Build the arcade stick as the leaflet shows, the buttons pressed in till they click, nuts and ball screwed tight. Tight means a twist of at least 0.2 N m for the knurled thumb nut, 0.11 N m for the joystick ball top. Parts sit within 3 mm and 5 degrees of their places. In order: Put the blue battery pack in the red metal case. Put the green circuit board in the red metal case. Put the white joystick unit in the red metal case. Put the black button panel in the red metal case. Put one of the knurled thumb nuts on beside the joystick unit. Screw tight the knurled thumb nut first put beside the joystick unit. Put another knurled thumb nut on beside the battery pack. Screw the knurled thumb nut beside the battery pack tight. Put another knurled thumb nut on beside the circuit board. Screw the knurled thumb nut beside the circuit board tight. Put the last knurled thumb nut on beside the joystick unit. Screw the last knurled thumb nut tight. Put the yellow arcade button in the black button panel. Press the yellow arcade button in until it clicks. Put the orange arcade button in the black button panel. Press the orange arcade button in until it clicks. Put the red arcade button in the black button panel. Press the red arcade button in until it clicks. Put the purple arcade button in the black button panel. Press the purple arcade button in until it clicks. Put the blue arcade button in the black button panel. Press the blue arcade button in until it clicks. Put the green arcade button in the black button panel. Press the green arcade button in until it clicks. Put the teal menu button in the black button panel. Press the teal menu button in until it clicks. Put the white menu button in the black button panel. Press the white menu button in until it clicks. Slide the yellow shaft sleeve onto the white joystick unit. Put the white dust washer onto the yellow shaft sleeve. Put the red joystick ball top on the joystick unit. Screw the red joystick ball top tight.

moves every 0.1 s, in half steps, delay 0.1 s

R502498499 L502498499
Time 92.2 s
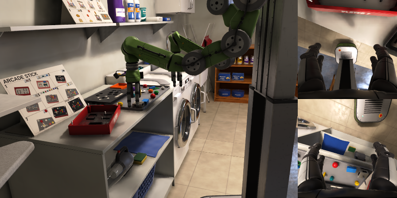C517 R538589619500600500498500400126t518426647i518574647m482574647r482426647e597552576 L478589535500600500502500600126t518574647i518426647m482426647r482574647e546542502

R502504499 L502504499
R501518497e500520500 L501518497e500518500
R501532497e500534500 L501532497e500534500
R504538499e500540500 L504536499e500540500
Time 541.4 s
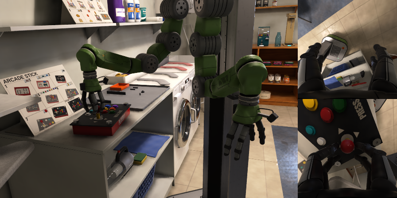C517 R433594519500600500584500446039t518473647i518527647m482526647r482473647e495549561 L574602433500600500421500438126t518574647i518426647m482426647r482574647e557567502

R518498496500392500500
R519498500500392500500
R518500504500392500500
R517500507500392500500
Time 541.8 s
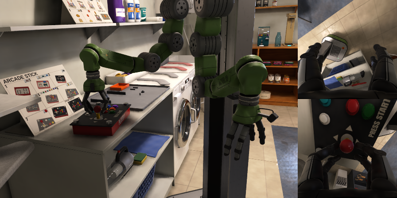C517 R437594519500600500594500534039t518473647i518527647m482527647r482473647e498548562 L574602433500600500421500438126t518574647i518426647m482426647r482574647e557567502

R516498509500392500500
R515498512500392500500
R512500515500392500500
R508500518500392500500
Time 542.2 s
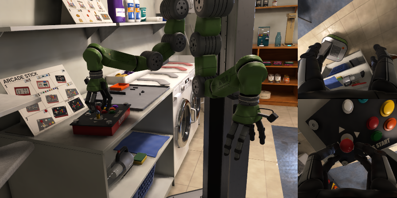C517 R439594521500600500549500587039t518473647i518527647m482527647r482473647e501547564 L574602433500600500421500438126t518574647i518426647m482426647r482574647e557567502

R507498519500396500500
R503498516500412500500
R500500513500434500500
R501500508500464500500
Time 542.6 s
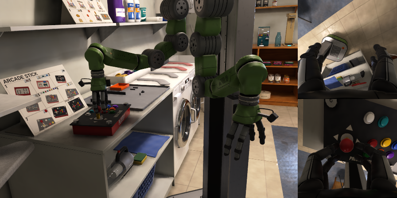C517 R440594524500600500485500599039t518473647i518527647m482527647r482473647e503545566 L574602433500600500421500438126t518574647i518426647m482426647r482574647e557567502

hold
hold
R502498499501502502500t500503500i500497500m500497500r500503500
R501498497501506502500t500509500i500492500m500494500r500508500
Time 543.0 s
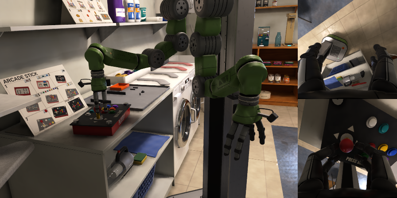C517 R440594524500600500480500598037t518473647i518527647m482526647r482474647e503544566 L574602433500600500421500438126t518574647i518426647m482426647r482574647e557567502

R501498497500518500500t500505500i500490500r500505500
R501498497500532500500t500501500i500495500m500494500r500505500
R499500492500564500500t500502499i500498499m500497500r500502500
R500500487498594501500t500508498i500493497m500494498r500506498
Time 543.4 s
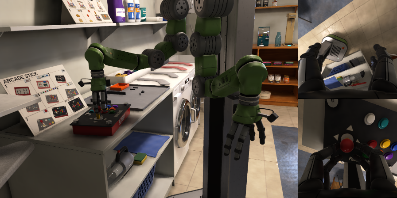C517 R439594522500600500508500600031t518476647i518522647m482519647r482480647e502545565 L574602433500600500421500438126t518574647i518426647m482426647r482574647e557567502

R497498486498608501500t500512496i500486495m500489495r500512496
R494498487500610500500t500515495i500482494m500486494r500515494
R490498489500610500500
R487498492498610501500i500481494r500505498
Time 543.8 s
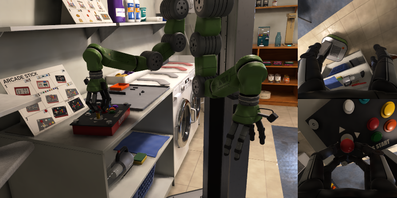C517 R438594519500600500578500562028t518479647i518522647m482507642r482493642e500547563 L574602433500600500421500438126t518574647i518426647m482426647r482574647e557567502

R485498494498610501500
R485498499500610500500
R484498501500610500500
R485498505500610500500
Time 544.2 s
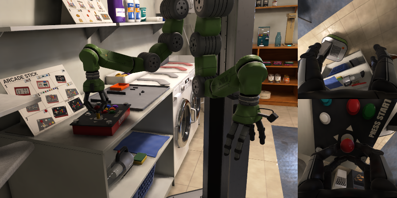C517 R434594518500600500599500484028t518479647i518522647m482507642r482493642e496549561 L574602433500600500421500438126t518574647i518426647m482426647r482574647e557567502

R486498509498610501500
R488498513498610501500
R491498516500610500500
R493498517500610500500
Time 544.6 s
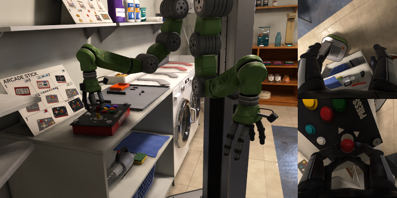C517 R431594521500600500546500411028t518479647i518522647m482507642r482493642e494550561 L574602433500600500421500438126t518574647i518426647m482426647r482574647e557567502

R496498518500610500500
R500498519500610500500
R502498518500608500500
R507498519500608500500
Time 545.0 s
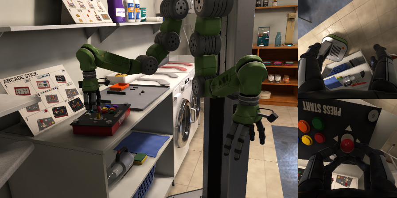C517 R431594524500600500476500403028t518479647i518522647m482507642r482493642e494553563 L574602433500600500421500438126t518574647i518426647m482426647r482574647e557567502

R510498518500610500500
R513500514500610500500
R515498512500610500500
R516498509499610498500
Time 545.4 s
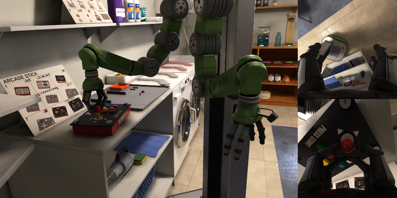C517 R433594527499600500412499452028t518479647i518522647m482507642r482493642e496555565 L574602433500600500421500438126t518574647i518426647m482426647r482574647e557567502

R517500507499608498500
R518498502500606500500
R516498499500588500500
R512498498500566500500
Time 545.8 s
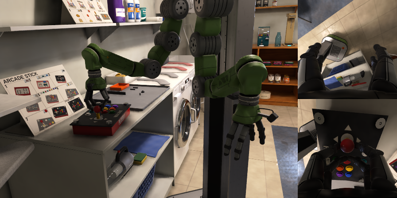C517 R437594527500600500405500531028t518479647i518522647m482507642r482493642e498558565 L574602433500600500421500438126t518574647i518426647m482426647r482574647e557567502

R506498500500536500500
hold
hold
R501498502500496500500t500510497i499485495m500498499
